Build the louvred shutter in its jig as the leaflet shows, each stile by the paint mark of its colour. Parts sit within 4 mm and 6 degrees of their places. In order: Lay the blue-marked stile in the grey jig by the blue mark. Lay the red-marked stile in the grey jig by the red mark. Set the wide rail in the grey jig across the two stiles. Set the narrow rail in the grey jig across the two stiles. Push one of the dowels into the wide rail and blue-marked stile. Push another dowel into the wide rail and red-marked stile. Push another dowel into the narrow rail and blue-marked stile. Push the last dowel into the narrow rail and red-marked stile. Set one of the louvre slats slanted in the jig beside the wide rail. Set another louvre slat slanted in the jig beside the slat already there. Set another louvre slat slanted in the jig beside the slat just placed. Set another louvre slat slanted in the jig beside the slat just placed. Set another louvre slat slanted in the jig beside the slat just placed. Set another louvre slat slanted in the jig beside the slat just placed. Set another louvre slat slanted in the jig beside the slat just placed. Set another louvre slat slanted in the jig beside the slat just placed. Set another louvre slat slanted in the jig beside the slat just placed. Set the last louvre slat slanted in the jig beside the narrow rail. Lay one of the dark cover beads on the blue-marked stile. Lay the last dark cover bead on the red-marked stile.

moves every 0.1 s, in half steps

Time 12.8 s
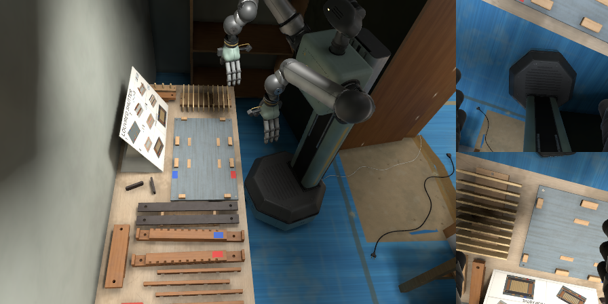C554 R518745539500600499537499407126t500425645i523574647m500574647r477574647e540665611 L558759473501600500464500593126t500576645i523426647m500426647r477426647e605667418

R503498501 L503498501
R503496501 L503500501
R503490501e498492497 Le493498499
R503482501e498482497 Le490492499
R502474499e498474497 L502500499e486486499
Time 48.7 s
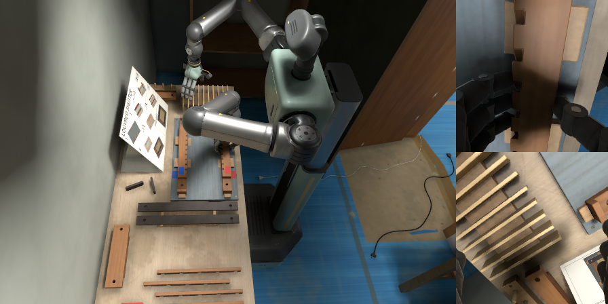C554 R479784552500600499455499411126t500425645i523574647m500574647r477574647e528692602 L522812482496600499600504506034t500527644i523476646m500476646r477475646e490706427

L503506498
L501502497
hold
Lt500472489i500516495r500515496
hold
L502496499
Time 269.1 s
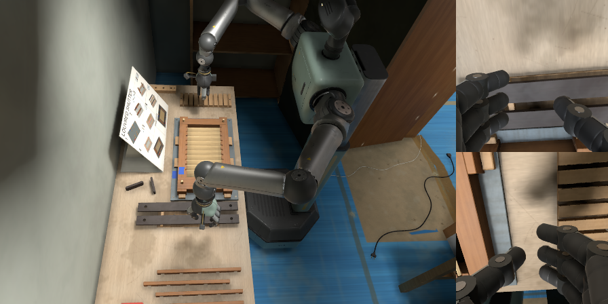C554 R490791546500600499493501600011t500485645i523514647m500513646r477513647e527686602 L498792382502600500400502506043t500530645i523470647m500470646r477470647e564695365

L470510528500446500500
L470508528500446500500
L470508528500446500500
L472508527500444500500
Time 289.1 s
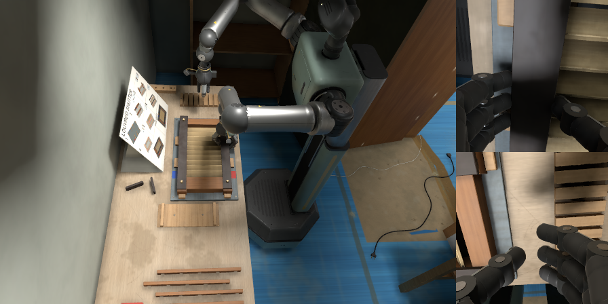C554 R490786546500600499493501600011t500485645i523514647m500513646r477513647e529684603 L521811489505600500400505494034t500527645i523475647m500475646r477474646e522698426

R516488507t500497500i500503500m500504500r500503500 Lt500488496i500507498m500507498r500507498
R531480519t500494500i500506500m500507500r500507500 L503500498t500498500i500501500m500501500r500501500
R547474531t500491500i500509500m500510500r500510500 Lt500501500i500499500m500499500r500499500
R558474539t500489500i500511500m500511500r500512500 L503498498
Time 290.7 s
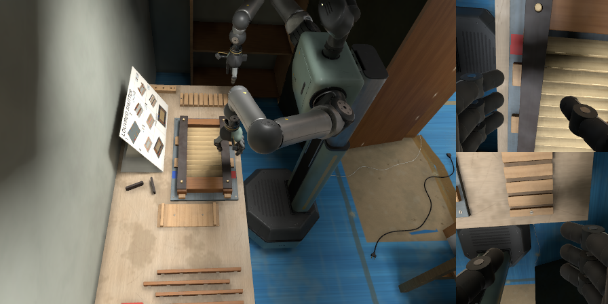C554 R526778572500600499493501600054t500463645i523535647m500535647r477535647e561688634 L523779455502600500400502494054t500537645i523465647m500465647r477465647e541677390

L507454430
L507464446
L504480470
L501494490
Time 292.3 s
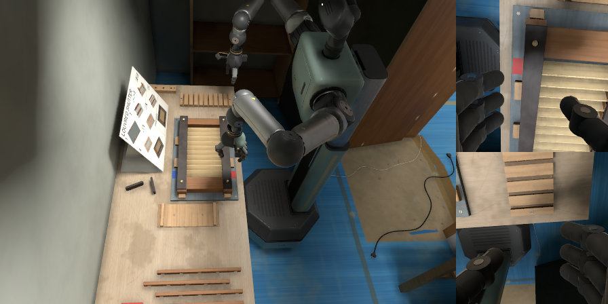C554 R526778571500600499494501600054t500463645i523535647m500535647r477535647e560688633 L524772443501600500400501494054t500537645i523465647m500465647r477465647e552674380

L502498499
hold
hold
hold
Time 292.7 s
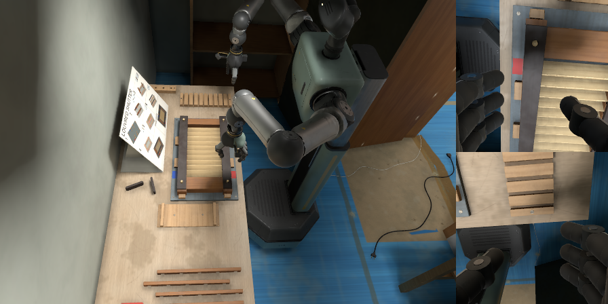C554 R526778571500600499494501600054t500463645i523535647m500535647r477535647e560688633 L524772443501600500400501494054t500537645i523465647m500465647r477465647e552674380

done
